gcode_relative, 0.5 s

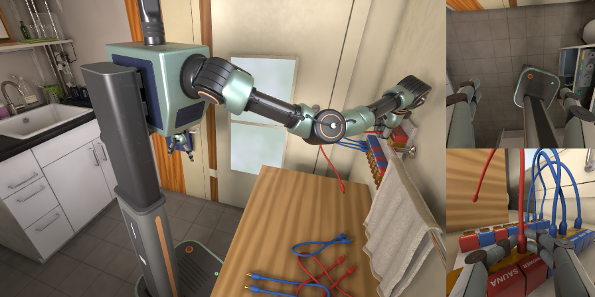R 630 -586 1120, 49 20 -85, 78 34 53, 9, tips 0 -12 144, 12 13 146, -12 15 146. L 274 254 838, 0 0 -100, 25 -97 0, 126, tips 0 75 145, 12 -74 147, -12 -74 147. Base. Camera -367 -660 1523, 64 58 -51, 67 -75 -2

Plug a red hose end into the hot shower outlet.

T1 G91 G1 X0.5 Y-1.7 Z1.1 A0.0 B0.0 C0.0 S39.4
T1 M100 (thumb) 0.0 -49.1 22.1
T1 M100 (index) 0.0 42.0 14.4
T1 M100 (middle) 0.0 40.6 14.4
